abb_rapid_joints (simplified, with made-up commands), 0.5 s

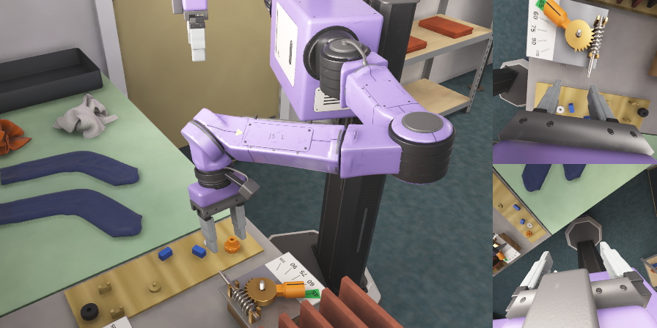R joints 136 8 81 94 102 105 -133, 352 69 364, 0 0 -100, 0 -100 0, 94. L joints 84 98 90 127 -61 -117 2, 344 440 130, -9 20 -98, 91 40 0, 51. Torso joints 729. Base. Camera 419 1063 749, -15 -80 -58, -98 18 0
T_ROB_R: MoveAbsJ [135.7,8.0,81.0,93.6,101.9,105.1,-132.6], v10, fine, tool0;
T_ROB_R: g_MoveTo 94.0;
T_ROB_L: MoveAbsJ [84.4,98.0,89.5,127.4,-61.5,-116.7,2.4], v10, fine, tool0;
T_ROB_L: g_MoveTo 51.2;
Set_torso [729.3];
Set_base [0.0,0.0,0.0];

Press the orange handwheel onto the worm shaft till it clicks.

T_ROB_R: MoveAbsJ [135.7,8.1,81.0,93.6,101.9,105.1,-132.6], v10, fine, tool0;
T_ROB_L: MoveAbsJ [89.1,69.3,76.9,129.5,-37.0,-154.1,59.9], v300, fine, tool0;
